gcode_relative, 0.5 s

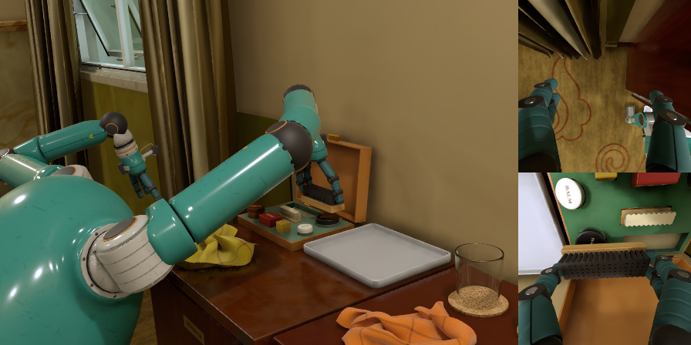R 643 -7 97, 22 1 -98, -3 100 0, 113, tips 0 -66 146, 12 64 147, -12 64 147. L 358 421 42, 33 0 -94, 1 -100 0, 126, tips 0 75 145, 12 -74 147, -12 -74 147. Base. Camera -139 -1131 520, 46 85 -26, 87 -50 -7

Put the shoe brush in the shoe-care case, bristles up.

T1 G91 G1 X0.5 Y74.3 Z-4.4 A0.0 B0.0 C0.0 S98.4
